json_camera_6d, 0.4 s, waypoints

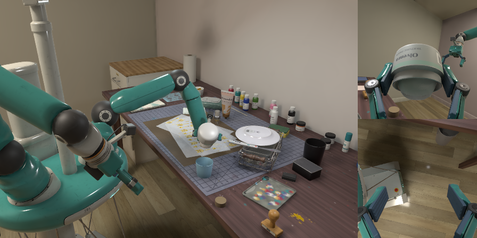R -133 165 737, 38 64 67, 68 29 -67, 95. L 108 60 1054, -4 -10 -99, -99 -15 6, 74. Camera 1443, -1 -91 -41
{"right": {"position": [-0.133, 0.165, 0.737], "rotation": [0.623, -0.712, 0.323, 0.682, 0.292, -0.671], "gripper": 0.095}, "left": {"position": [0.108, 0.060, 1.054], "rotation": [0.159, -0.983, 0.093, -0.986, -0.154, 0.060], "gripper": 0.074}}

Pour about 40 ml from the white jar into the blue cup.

{"right": {"position": [-0.133, 0.165, 0.737], "rotation": [0.623, -0.712, 0.323, 0.682, 0.292, -0.671], "gripper": 0.095}, "left": {"position": [0.096, 0.059, 1.055], "rotation": [-0.044, -0.992, 0.114, -0.986, 0.062, 0.156], "gripper": 0.065}}
